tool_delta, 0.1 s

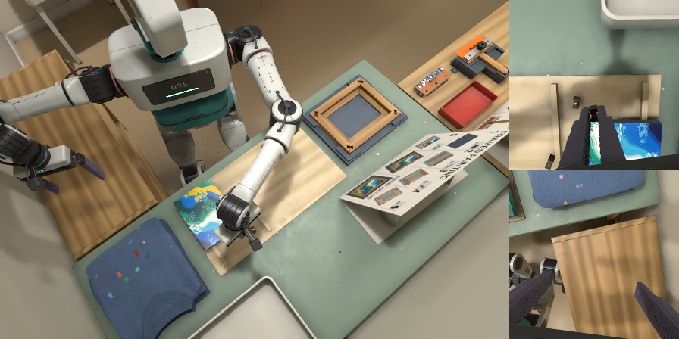R -567 821 302, 0 100 0, -96 0 -29, 128. L -84 936 168, 0 100 -1, -70 0 -71, 12. Base. Camera 1027, -5 93 37, 100 5 0

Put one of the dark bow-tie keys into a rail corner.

R500500500 L505449489500499492488 B500500500
